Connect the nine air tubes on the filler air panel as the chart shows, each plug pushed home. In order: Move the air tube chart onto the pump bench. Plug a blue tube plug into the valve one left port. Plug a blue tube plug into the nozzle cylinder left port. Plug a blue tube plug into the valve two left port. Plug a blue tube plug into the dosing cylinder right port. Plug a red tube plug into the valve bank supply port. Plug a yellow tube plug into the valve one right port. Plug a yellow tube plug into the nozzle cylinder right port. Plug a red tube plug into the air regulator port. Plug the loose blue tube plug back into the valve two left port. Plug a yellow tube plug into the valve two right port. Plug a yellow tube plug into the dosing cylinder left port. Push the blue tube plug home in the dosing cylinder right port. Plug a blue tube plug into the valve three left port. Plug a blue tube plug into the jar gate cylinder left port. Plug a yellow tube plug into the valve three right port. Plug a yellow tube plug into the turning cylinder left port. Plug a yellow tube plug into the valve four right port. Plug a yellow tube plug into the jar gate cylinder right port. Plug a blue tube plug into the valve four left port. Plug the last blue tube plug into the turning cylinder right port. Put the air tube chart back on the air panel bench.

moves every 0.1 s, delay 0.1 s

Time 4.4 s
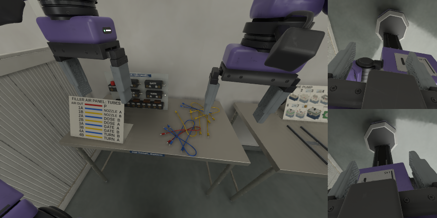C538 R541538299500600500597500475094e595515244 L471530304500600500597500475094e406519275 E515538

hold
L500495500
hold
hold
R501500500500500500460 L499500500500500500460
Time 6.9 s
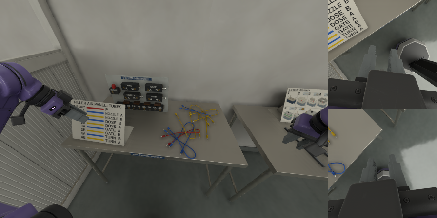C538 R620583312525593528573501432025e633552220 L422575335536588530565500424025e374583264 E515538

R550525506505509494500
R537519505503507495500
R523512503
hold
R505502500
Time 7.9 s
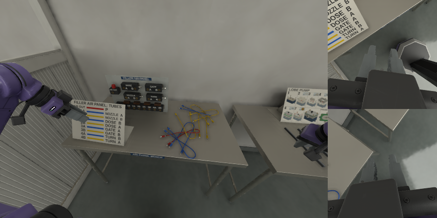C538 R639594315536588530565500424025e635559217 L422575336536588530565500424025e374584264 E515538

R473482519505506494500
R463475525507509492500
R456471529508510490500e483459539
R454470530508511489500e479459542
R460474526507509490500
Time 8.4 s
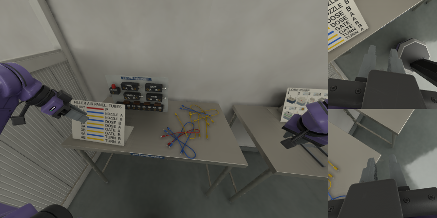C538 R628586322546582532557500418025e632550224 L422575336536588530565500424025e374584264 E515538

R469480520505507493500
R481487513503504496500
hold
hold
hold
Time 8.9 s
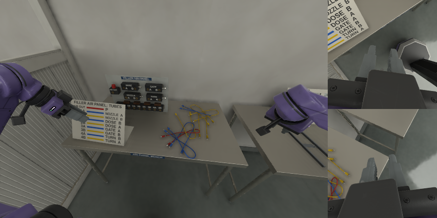C538 R619580328555577532550500414025e626540235 L422575335536588530565500424025e374584264 E515538

hold
hold
hold
B503500505
B507500513
R500500501 B513500523
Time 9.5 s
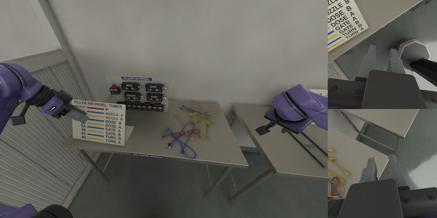C538 R618580329555577533551500414025e626540235 L422575336536588530565500424025e374584265 E515538

R499501503 B518501532
L499502502 B523501542
R498500503 B527501551
L498501500 B532502558
B536502566
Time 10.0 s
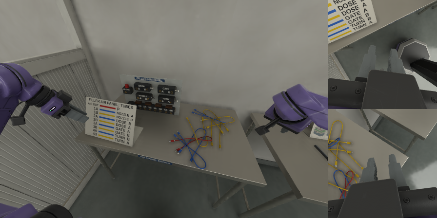C538 R618580329555577533551500414025e625540232 L422575335536588530565500424025e375584265 E515538

R499500502 B540503572
B543503576
B546503581
B547504584
L499500500 B549504588
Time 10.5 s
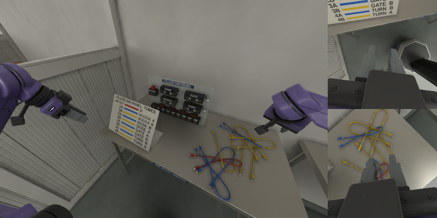C538 R618580329555577532551500414025e625539230 L422575335536588530565500424025e375584265 E515538

B549504589
R498499500 L498500499 B549504587
B548504588
B548504585
B546504582
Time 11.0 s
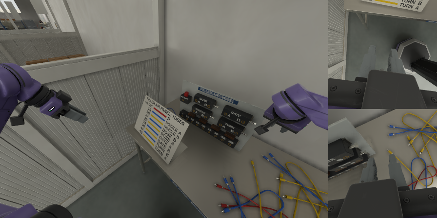C538 R618580329555577532551500414025e625539230 L422575335536588530565500424025e375584265 E515538

B544503578
B540503572
B537503565
R500499498 L500499499 B533502560
R500499497 B529502550
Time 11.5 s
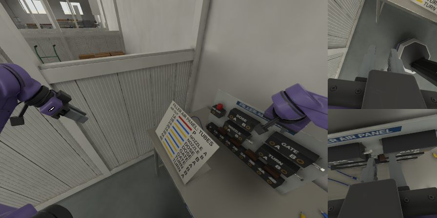C538 R618580329555577532551500414025e625539232 L422575335536588530565500424025e375584265 E515538

L501500500 B524502542
B519501534
B514501524
R501499497 B508501515
L501499498
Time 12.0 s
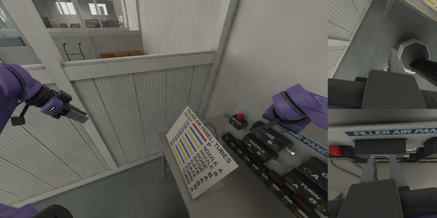C538 R618580329555577532550500414025e625539234 L422575335536588530565500424025e374584264 E515538

hold
L501499498
R501500499
hold
hold
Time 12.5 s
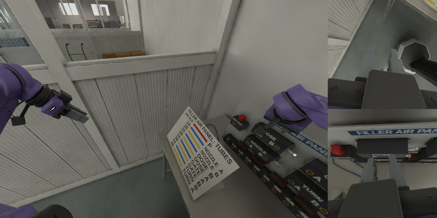C538 R618580328555577533551500414025e625540236 L422575335536588530565500424025e374584265 E515538

R500500500
hold
hold
hold
hold
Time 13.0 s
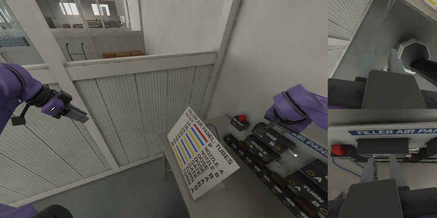C538 R618580328555577533551500414025e626540236 L422575335536588530565500424025e374584264 E515538

R500500500500500500522 B500500500
hold
hold
hold
hold
hold
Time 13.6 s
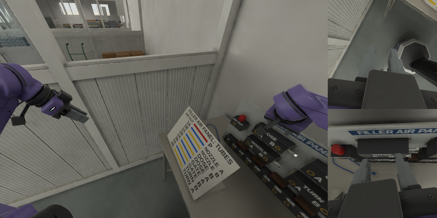C538 R618580328555577533551500414047e626540235 L422575335536588530565500424025e374584264 E515538

hold
R499503501500503503500
R496509503500509508500
R491517507501519516500e493497518
R483526511501529525500e489497528
R473534515501541533500e485498537
R460538519499551538500e481501545
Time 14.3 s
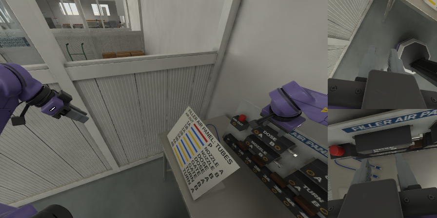C538 R615585330547585523532508406047e624539240 L422575335536588530565500424025e374584264 E515538

R447539523497560541500e477506552
R435538528494566543500e474512556
R425534532490569542500e472518557
R419528534486568540500e470522555
R418521534482564537500e470526551
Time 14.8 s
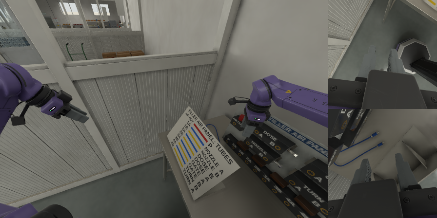C538 R595599339504600495452498412047e615541259 L422575335536588530565500424025e374584264 E515538

R423514532480557533500e472527543
R433508529481548529500e476526535
R447504523483537523500
R464501516488525516500
R480500509
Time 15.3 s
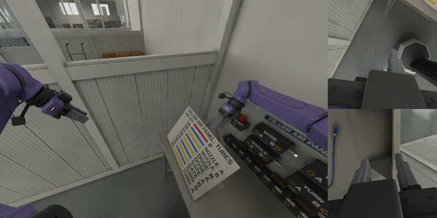C538 R569604350459590484418456465047e605550275 L422575335536588530565500424025e374584264 E515538

hold
hold
hold
hold
R495507501
R490515501
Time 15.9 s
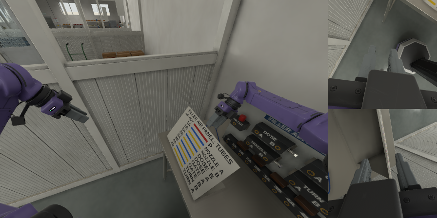C538 R565604352452587484418450473047e603553277 L422575335536588530565500424025e374584264 E515538

R483525500
R480531499
R481532498
R484528497
R490519497
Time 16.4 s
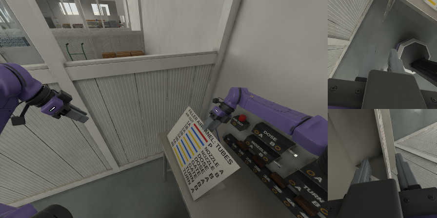C538 R560612352453587484418450473047e603556279 L422575335536588530565500424025e374584264 E515538

hold
hold
R499501500500501500460
R499500500500500500460
R500500500500500500465
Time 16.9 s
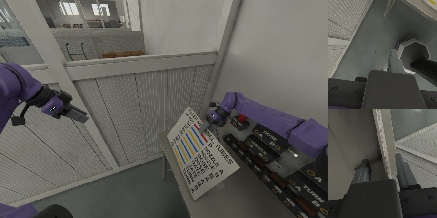C538 R557617351452587485418450473036e603558279 L422575335536588530565500424025e374584264 E515538

hold
hold
hold
R501494500
R501485500
R500473500
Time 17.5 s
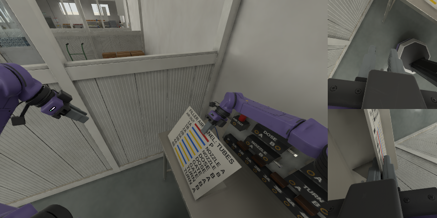C538 R557616351453587485418450473007e603558279 L422575335536588530565500424025e374584264 E515538

R499464500
R499463500
R500468499
R500479500
hold
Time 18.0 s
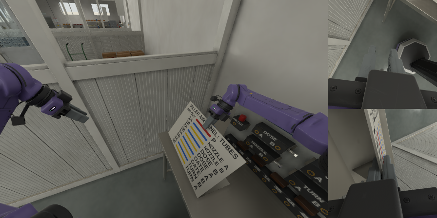C538 R557606351453587484417450473007e602553278 L422575335536588530565500424025e374584264 E515538

hold
hold
R500498499
hold
hold
B497500505
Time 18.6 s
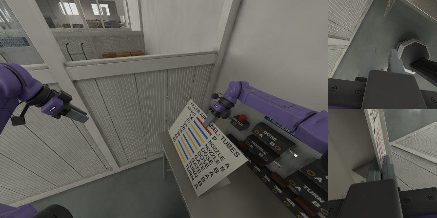C538 R557603351453587485417450473007e602552278 L422575335536588530565500424025e374584264 E515538

B492500514
B485500527
R497497497500500501500 L497499496 B479499539
R496497497 B474499550
B469498559
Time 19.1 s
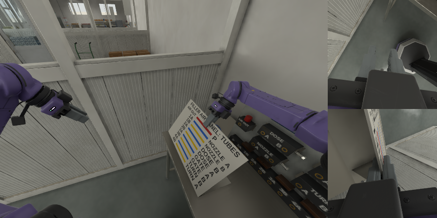C538 R557603351453587484418450473007e601552277 L422575335535589530565500424025e374584263 E515538

B464498566
L500499498 B459497574
R500498498 B456497579
B454496585
R498498498 B452496587
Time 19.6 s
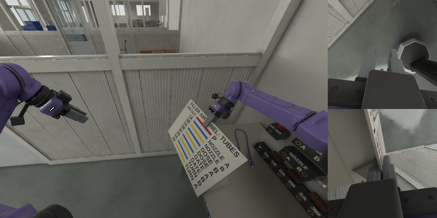C538 R557603351452586484418450473007e601552277 L422575335536589530565500424025e374584263 E515538

B451496588
L500500499 B451496586
B453496586
B454496583
B457496577
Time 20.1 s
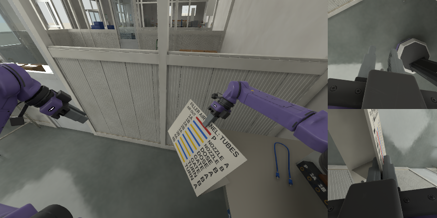C538 R556603351452587485418450473007e602552278 L422575335536588530565500424025e375584264 E515538

B460497570
R502499500 L502499500 B464497562
R503499500 B468498554
B474498545
R503499500 L503500501 B480498534
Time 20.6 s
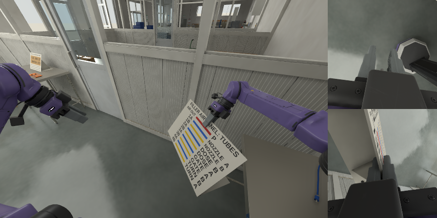C538 R557603351452587485418450473007e602552278 L422575335536588530565500424025e375584264 E515538

B486499524
B492499513
R503500501 L503500503 B497499503
B498499495
R502500500 B496499487
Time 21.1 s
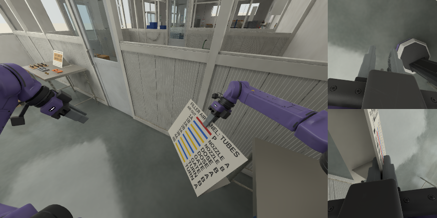C538 R557603351452587485418450473007e602552278 L422575335536588530565500424025e375584264 E515538

B493499479
R500498497 B490499471
R501498497 B487499462
L501499498 B484500454
R502499499 L502500500 B482500446
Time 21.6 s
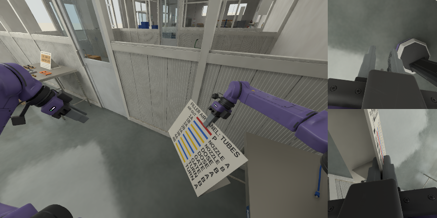C538 R557603351452587485418450473007e602552278 L422575335536588530565500424025e374584264 E515538

B480500440
B478501433
R500498498500501500500 B476501426
R501498498 B474501420
L501499499 B472502416
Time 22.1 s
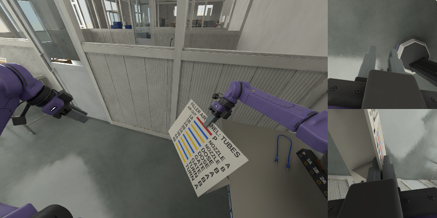C538 R557603351452587485418450474007e602552277 L423575336536588530565500424025e374583264 E515538

B470502410
B469502406
B469503404
B468503401
R500499499 B467503401
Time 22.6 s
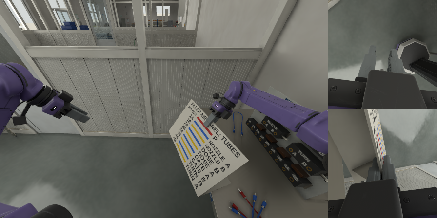C538 R558603351452587485417450474007e602552277 L423575336536588530565500424025e374583264 E515538

B467503402
B467504401
B467504402
B467504405
B468504409
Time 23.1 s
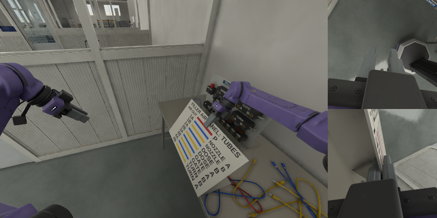C538 R558603351452587485417450474007e602552277 L423575336536588530565500424025e374583264 E515538

B469504412
B471503416
B472503421
R499499500 B473503426
B475503431
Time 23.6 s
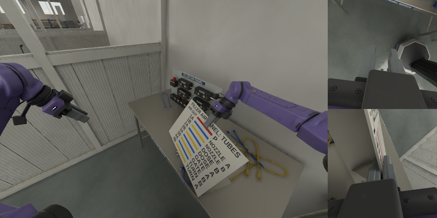C538 R558603351452587485417450474007e602552277 L423575336536588530565500424025e374583265 E515538

B477503437
R498499500 L499500499 B479502444
B481502450
L498500499 B484502456
B487502461
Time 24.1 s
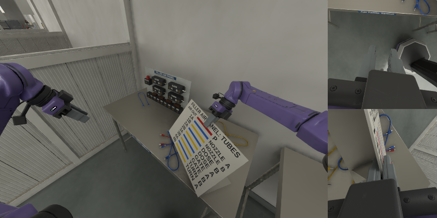C538 R557603351452587485417450474007e602552277 L423575336536588530565500424025e374583265 E515538

B489502469
B492502477
R499499501 L499500500 B494502484
R498499501500499501500 L498500499 B497502492
hold
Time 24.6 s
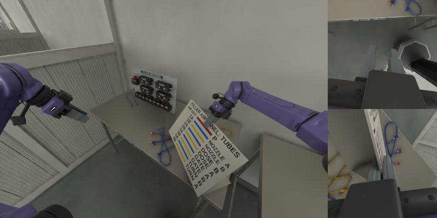C538 R557603351452587485417450474007e602552278 L422575336536588530565500424025e374584265 E515538

hold
hold
hold
hold
hold
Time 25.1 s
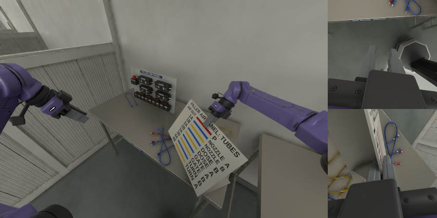C538 R557603351452587485418450473007e602552278 L422575335536588530565500424025e374584264 E515538

hold
hold
R507499496500502500500 B500500500
R516499491500504500500
R530499483500507501500
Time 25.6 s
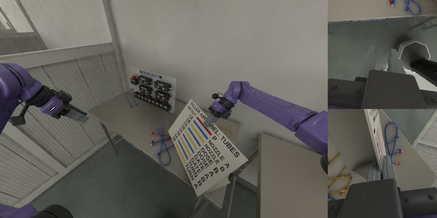C538 R557603351452587485418450473007e602552277 L422575335536588530565500424025e374584264 E515538

R542499476499509501500
R552500471499511501500
R558499467499513501500
R561500466500514501500
R562499464500515501500
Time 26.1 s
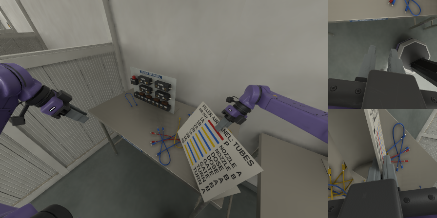C538 R572603343451587491415450483007e615551266 L422575335536588530565500424025e374584264 E515538

R563500464500514500500
R563499464499514500500
R564500465499514500500
R564500465499515501500
R564500465500515501500
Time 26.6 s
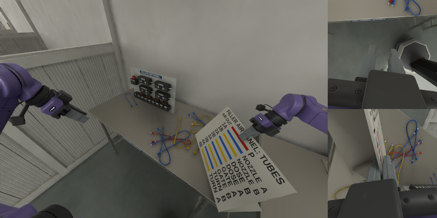C538 R596603331450587500413450500007e628553247 L422575335536588530565500424025e374584264 E515538

R564500464500515501500
R563499464500515501500
R563500464500515501500
R564500465500515500500
R564500465500514500500
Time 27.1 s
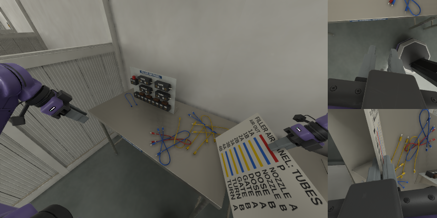C538 R620604318451586510415450516007e634559229 L422575335536588530565500424025e374584264 E515538

R564500465500514500500
R564500465500515501500
R565500465500515501500
R565500465500515501500
R565500465500515500500
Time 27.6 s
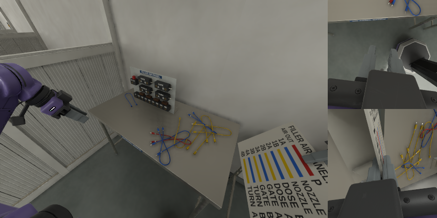C538 R644604305453586518420450532007e636566218 L422575335536588530565500424025e374584264 E515538

R564500465500515500500
R560504467500514500500
R553510471500512500500
R539517478500509500500
R525523486
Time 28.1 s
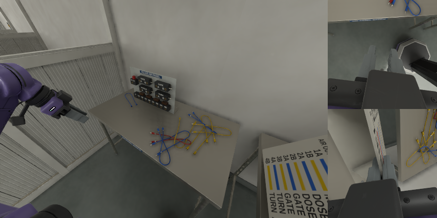C538 R667605293457586527427449546007e637568215 L422575335536588530565500424025e374584264 E515538

R513524493500503500500
R505521497
R502514498
hold
hold
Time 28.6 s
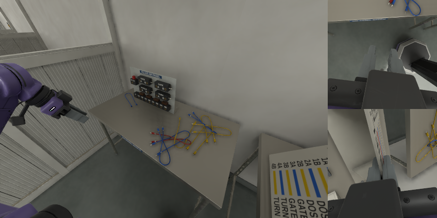C538 R673614289459587529429450550007e637570214 L422575335536588530565500424025e374584264 E515538

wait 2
R499499500
hold
R499500500
R499501500
R500502500
R500503500
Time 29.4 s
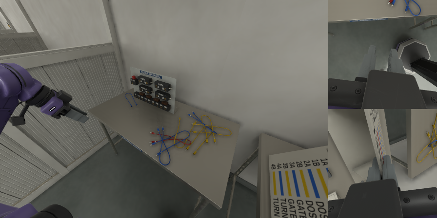C538 R673615289459587529429450550007e637571214 L422575335536588530565500424025e374584264 E515538

R500504499
R499504499
R499504499
R499504500
R499504500
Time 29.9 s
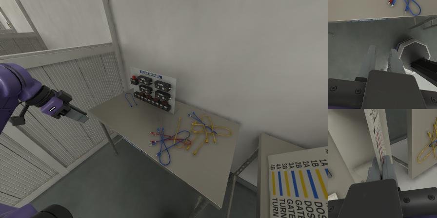C538 R673616289459586529429450550007e637571214 L422575335536588530565500424025e374584264 E515538

R500499500
R500499500
hold
hold
hold
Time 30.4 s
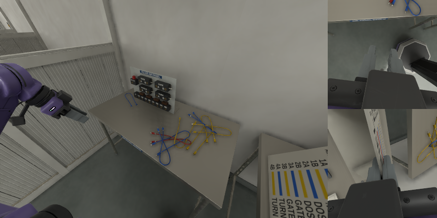C538 R673616289459586529429450550007e637571214 L422575335536588530565500424025e374584264 E515538

hold
R499500500500500500518
hold
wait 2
R501499500
R503494498
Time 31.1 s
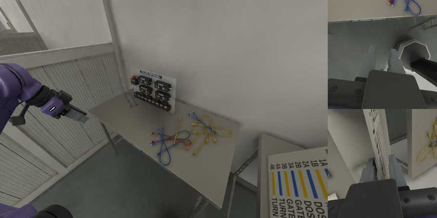C538 R673616289459586529429450550025e637571214 L422575335536588530565500424025e374584264 E515538

R506486496
R510477492
R513470490
R514471490
R512474492
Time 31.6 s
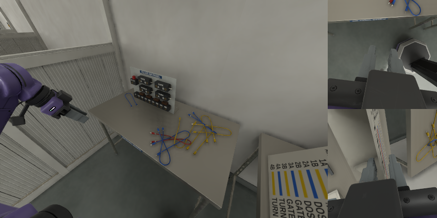C538 R676611287459586529429450550025e637569215 L422575335536588530565500424025e374584264 E515538

R508483494
R504491497
hold
hold
hold
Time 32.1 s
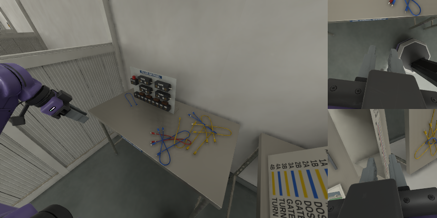C538 R679604285459586529429450550025e637566217 L422575335536588530565500424025e374584264 E515538

R498492504499504499500
R495483509497509499500
R489468516495517499500
R484457522492523499500
R479446528490529499500
